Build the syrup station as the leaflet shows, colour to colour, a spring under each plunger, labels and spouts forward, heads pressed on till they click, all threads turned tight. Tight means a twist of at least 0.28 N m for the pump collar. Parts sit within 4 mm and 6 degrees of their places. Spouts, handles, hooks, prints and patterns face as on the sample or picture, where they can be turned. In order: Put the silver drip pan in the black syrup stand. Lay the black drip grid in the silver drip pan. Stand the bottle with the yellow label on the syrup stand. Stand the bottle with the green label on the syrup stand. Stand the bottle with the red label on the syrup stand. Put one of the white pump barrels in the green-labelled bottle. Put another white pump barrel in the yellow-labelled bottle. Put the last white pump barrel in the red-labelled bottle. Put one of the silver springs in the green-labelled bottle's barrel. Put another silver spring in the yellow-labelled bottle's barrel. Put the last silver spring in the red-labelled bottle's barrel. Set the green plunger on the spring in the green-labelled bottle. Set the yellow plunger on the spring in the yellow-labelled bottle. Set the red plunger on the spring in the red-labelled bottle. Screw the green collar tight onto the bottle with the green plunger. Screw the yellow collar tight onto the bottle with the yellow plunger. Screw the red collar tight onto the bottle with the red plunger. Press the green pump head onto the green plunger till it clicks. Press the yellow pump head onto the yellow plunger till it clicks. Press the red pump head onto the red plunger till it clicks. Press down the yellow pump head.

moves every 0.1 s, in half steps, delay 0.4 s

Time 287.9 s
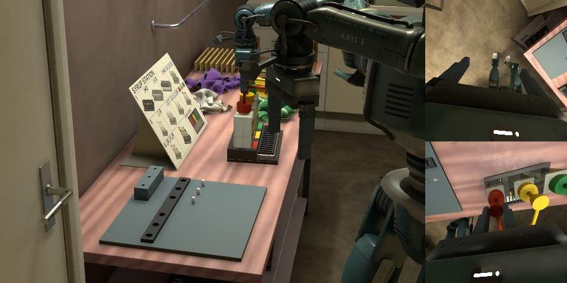C523 R526665749501600499515501599037e597597733 L534614522499600500468500595110e598572485

R500486500
R500468500500500500540
R496448494502500500540
R490432488502500500540
R484420484500500500540e494496500
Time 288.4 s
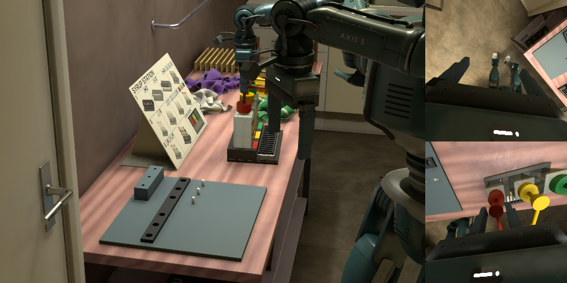C523 R526664749501600499515501599040e597597733 L534614522499600500468500595110e598572485

R483412481500500500540e486502502
R485414482500500502540
R485420482
R488442486e480488499
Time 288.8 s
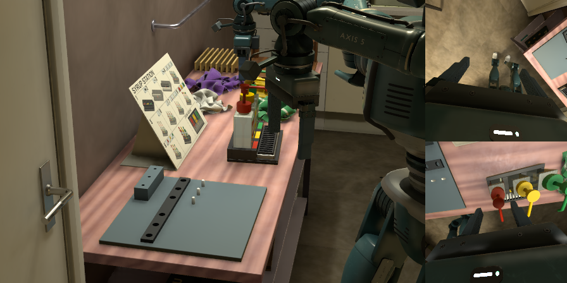C523 R524650746501600500515500599070e597595733 L534614522499600500468500595110e598572485

R492464492e486480498
R496482496e494484498
Re500492498
hold
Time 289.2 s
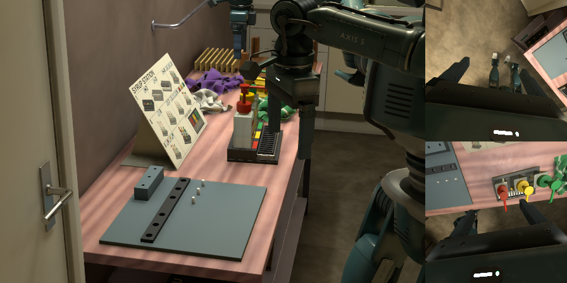C523 R521633743500600500515500599106e593594733 L534614522499600500468500595110e598572485

hold
R504510512500502500460
R509524528500504500460
R515542548500506500460
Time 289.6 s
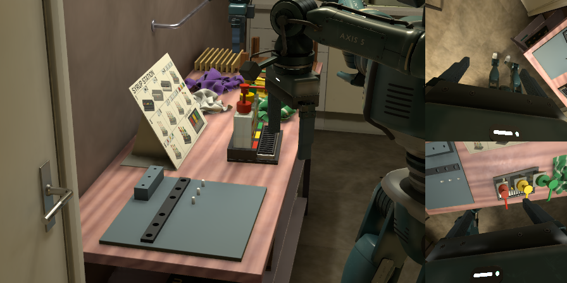C523 R521631742500600500515500599110e593592732 L534614522499600500468500595110e598573485

R520554563500508500460
R524560571500510500460
R524562571500510500460
R522564569502510498500
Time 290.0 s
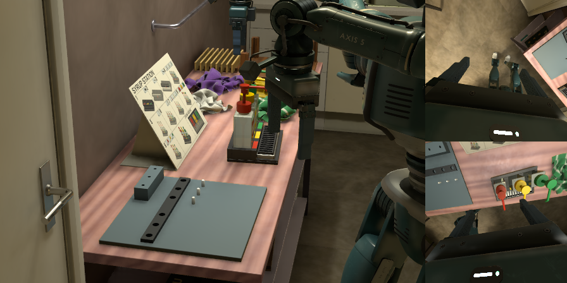C523 R522636748500600500518500598089e594592732 L534614522499600500468500595110e598573485

R518562561502508498500
R513550542502506500500e494518504
R509534524
R504518510500502500500
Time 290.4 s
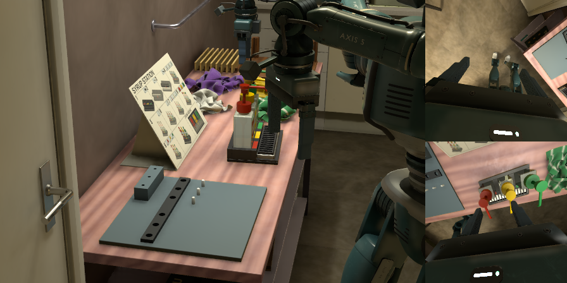C523 R528649763501600499525500597053e595593732 L534614522499600500468500595110e598573485

hold
hold
hold
R500514500
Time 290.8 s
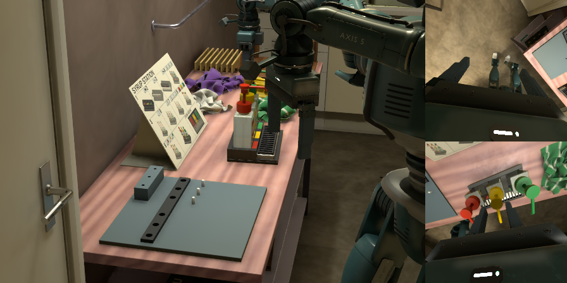C523 R530657770501600500528500596040e594596733 L534614522499600500468500595110e598572485

R500528500500502500500
R500534500
R500532500
R500518500
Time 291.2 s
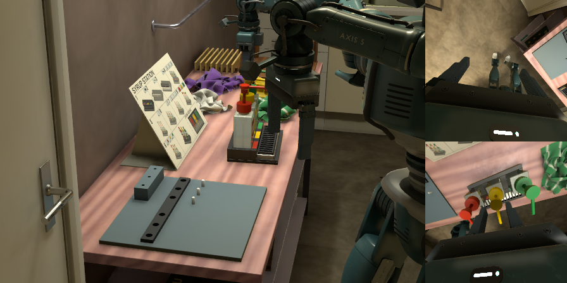C523 R530659769501600500528500596040e593596733 L534614522499600500468500595110e598572485

hold
hold
R500500500500500500486
hold
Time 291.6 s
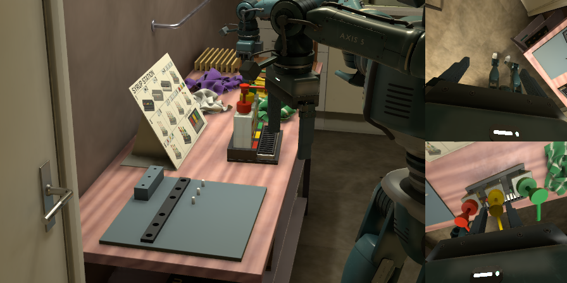C523 R529665769501600500529500596040e593597733 L534614522499600500468500595110e598572485

hold
hold
R500500500500500500497
hold
hold
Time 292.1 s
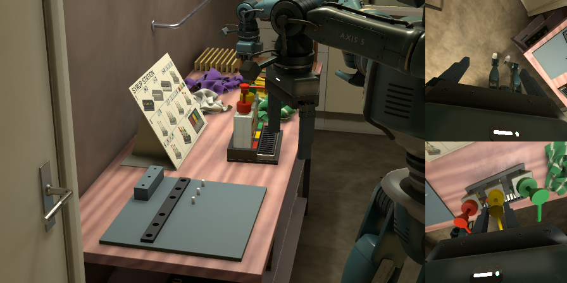C523 R529665769501600500529500596029e593597733 L534614522499600500468500595110e598572485

R500500500500492500490
R500500500500484500490
R500500500500482500490
R500500500502484500500
R500500500502490500500
R502500500500496500500
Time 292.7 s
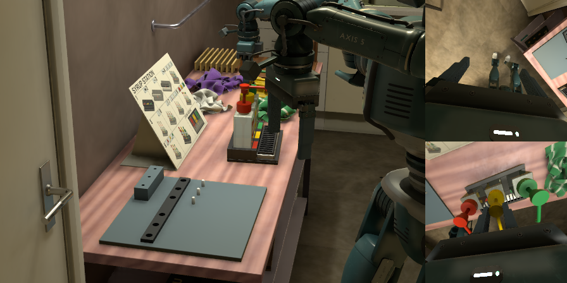C523 R529665769501600500524500597028e593597733 L534614522499600500468500595110e598572485

hold
hold
R498492500500500502500
R498484500
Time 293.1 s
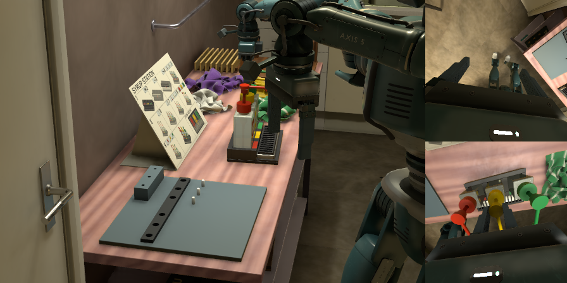C523 R529665769501600500516499599028e593597733 L534614522499600500468500595110e598572485

R500486500500500502500
hold
hold
hold
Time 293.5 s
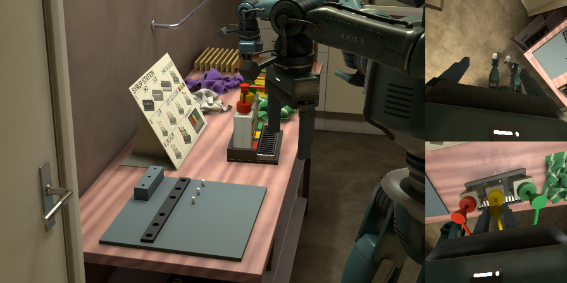C523 R529663769500600500516500599028e594596733 L534614522499600500468500595110e598572485

R500508500500500498500
R500516500500500494500
R500514500
hold
hold
